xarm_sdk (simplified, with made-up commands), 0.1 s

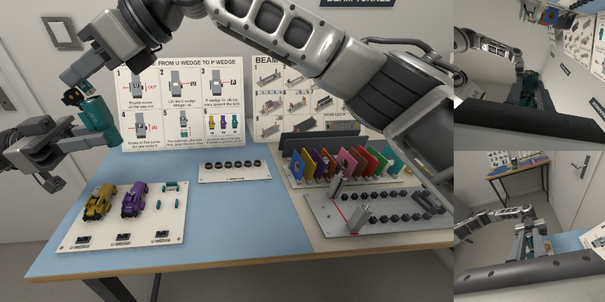R 448 181 316, 1 87 -50, 100 -1 -1, 15. L 441 174 217, -1 -99 13, 100 -1 0, 28. Base. Camera 127 -9 396, 80 -9 -60, -11 -99 0
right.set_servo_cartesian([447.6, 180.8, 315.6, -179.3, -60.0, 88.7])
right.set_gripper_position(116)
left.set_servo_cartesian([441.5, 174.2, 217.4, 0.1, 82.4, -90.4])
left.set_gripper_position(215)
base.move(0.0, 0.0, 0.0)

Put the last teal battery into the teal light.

right.set_servo_cartesian([449.5, 180.6, 310.6, -179.4, -60.0, 88.7])
right.set_gripper_position(1)
left.set_servo_cartesian([441.3, 174.1, 217.8, 0.2, 82.4, -90.3])
left.set_gripper_position(2)
